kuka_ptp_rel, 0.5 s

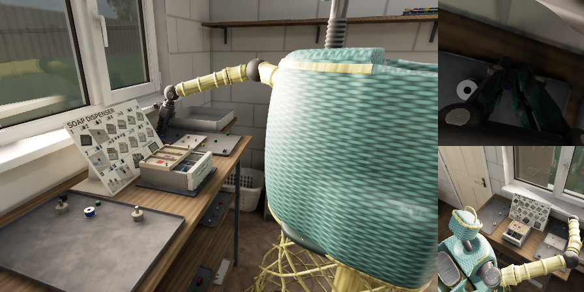R joints 100 34 64 71 -83 -53 20, 1007 -247 939, 36 10 -93, 28 -96 0, 14. Torso joints 672. Base. Camera -110 729 1397, 54 -76 -37, -81 -58 -1

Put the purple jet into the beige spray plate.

PTP_REL {A1 7.29, A2 4.66, A3 -0.97, A4 14.38, A5 -3.14, A6 -3.30, A7 9.71}
GRIP(0.0)
